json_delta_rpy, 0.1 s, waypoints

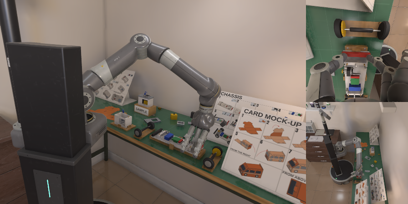R 192 -558 63, 0 0 -100, -90 43 0, 56, tips 0 -41 176, 30 125 157, 0 38 178, -30 125 157. Base. Camera -641 -450 539, 93 15 -33, 19 -98 7

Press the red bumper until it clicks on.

{"arm": {"position": {"x": 0.2, "y": 0.8, "z": -10.8}, "rotation": {"roll": -0.6, "pitch": 0.5, "yaw": 0.0}, "thumb": {"thumb_x": 0.0, "thumb_y": -0.5, "thumb_z": 0.2}, "index": {"index_x": 0.0, "index_y": 0.0, "index_z": -0.8}, "middle": {"middle_x": 0.0, "middle_y": 0.4, "middle_z": 0.2}, "ring": {"ring_x": 0.0, "ring_y": 0.4, "ring_z": 0.3}}}
